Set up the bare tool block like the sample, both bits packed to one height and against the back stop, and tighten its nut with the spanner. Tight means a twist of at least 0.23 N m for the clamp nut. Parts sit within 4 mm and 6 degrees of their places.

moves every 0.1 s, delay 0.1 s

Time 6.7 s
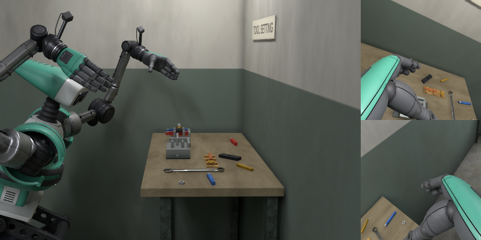C510 R442524566572559538541509409096t515488623i521606624m504606625r487607622l472604602e361546514 L480528699527553419408489462096t515512623i521394624m504394625r487393622l472396602e406576742

hold
R499498500 L499497500
R498493500e499494499 L498492500e501495497
R497487499500500499500e497486497 L497486499500500499500e501490496
R496482499e494479497 L496480499e498483495
R496478499e493474498 L496477499e497478495
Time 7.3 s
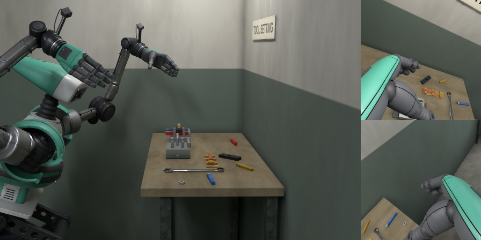C510 R441519566572558538541509409096t515488623i521606624m504606625r487607622l472604602e360540513 L479522699527552419408490462096t515512623i521394624m504394625r487393622l472396602e406571740

R498474500e494471500 L498474500e498475493
R500474500e494471500 L500474500e499474492
R501478500500500500500e494473499 L501478500e497477494
R500480500e493474499 L501480499e496478496
R500480500e494474499 L500479500e495479496
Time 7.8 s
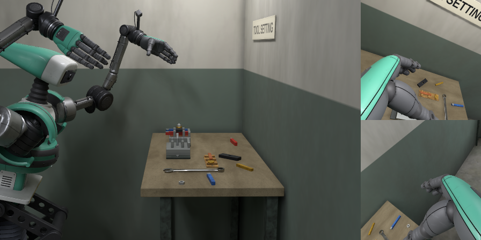C510 R441506566572558538541509409096t515488623i521606624m504606625r487607622l472604602e356525513 L478509699527552419408490462096t515512623i521394624m504394625r487393622l472396602e405558736

R500480500e494475499 L500481500e495479496
R500481500e494476499 L500482500e495480497
R500482500e494476499 L500483500e496481496
R500480500e494475499 L500480501e496479495
R500479500e495474500 L500478500e496477495
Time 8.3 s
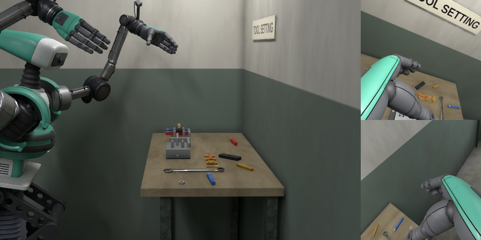C510 R441496566572558538541509409096t515488623i521606624m504606625r487607622l472604602e353512513 L478498699527552419408490462096t515512623i521394624m504394625r487393622l472396602e403547734

R500480500e495475500 L501480500e496479496
R501482500e495476499 L501483500e496481496
R501480500e496474500 L501480500e497479495
R501479500e496474500 L501479500e497478495
R501480500e496474500 L501480500e497479496
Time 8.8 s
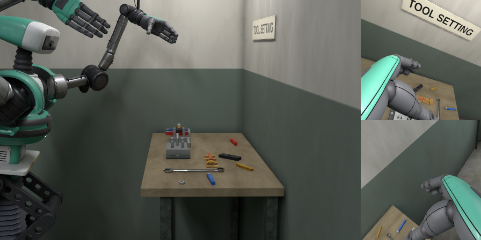C510 R441485566572558538541509409096t515488623i521606624m504606625r487607622l472604602e351498513 L478487699527552419408490462096t515512623i521394624m504394625r487393622l472396602e401535732

R501480500e496474501 L501480500e498478495
R501479500e496474501 L501480500e498478495
R501480500e497474501 L501481500e498479495
R501481500500500501500e497475500 L501482500e499479495
R501483500e498476500 L501484500e499481495
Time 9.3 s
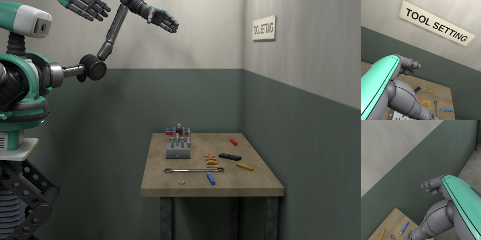C510 R442474566572558538541509409096t515488623i521606624m504606625r487607622l472604602e349484513 L479477699527552419408490462096t515512623i521394624m504394625r487393622l472396602e400524729

R501487501e498480499 L502489500500500501500e499486496
R502493501e500488499 L502494500e501492496
Le502499497
R501500499
hold
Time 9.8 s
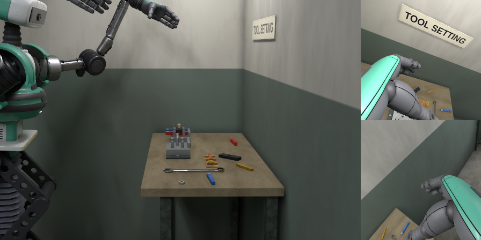C510 R442471566571559538541509409096t515488623i521606624m504606625r487607622l472604602e348478512 L480475699527553419408489462096t515512623i521394624m504394625r487393622l472396602e400520727

hold
hold
B501501500
B505503498
B512506495
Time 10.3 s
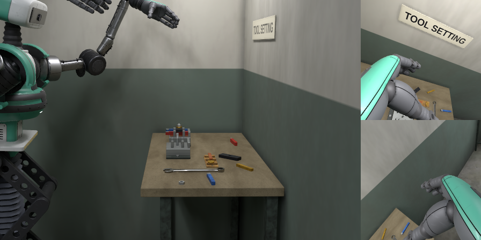C510 R442471566572558538541509409096t515488623i521606624m504606625r487607622l472604602e349479513 L480474699527553419408489462096t515512623i521394624m504394625r487393622l472396602e401520728

B520510493
R505500503 B527514491
B532517488
B536519486
B539520486
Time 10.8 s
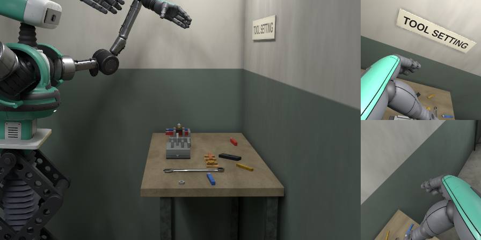C510 R454471573573559535537509408096t515488623i521606624m504606625r487607622l472604602e358479523 L497474704523553418407489466096t515512623i521394624m504394625r487393622l472396602e419520736

B540521485
B540521485
B540520485
B538519487
B533517488
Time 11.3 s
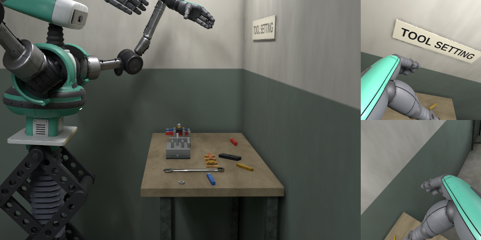C510 R471471581575559531532509406096t515488623i521606624m504606625r487607622l472604602e372479536 L521474710519553417405489471096t515512623i521394624m504394625r487393622l472396602e444520745

B528515490
B522511492
B515508494
B507504497
hold
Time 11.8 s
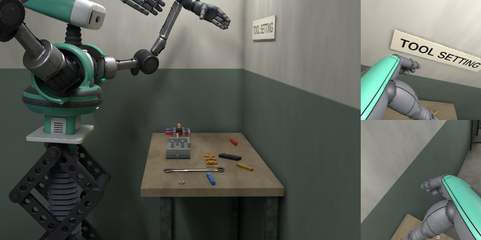C510 R480471585575559529530509405096t515488623i521606624m504606625r487607622l472604602e379478543 L533475712517553417404489474096t515512623i521394624m504394625r487393622l472396602e457520750

hold
hold
R501501501502499500500
R504505504505497501500
R506508508509495502500e502505495
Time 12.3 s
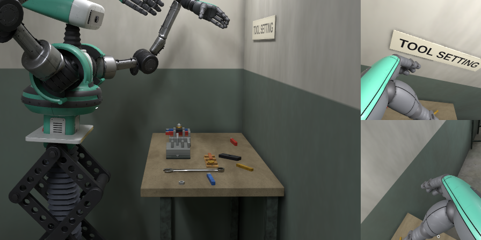C510 R479471585575558533531512406096t515488623i521606624m504606625r487607622l472604602e380479542 L532474712517553417404489474096t515512623i521394624m504394625r487393622l472396602e457520750

R506511511514492503500e503507493
R505512515520490503500e505511489
R505512520526488503500e508516485
R505511525531486504500e510519484
R505507530536484505500e513522482
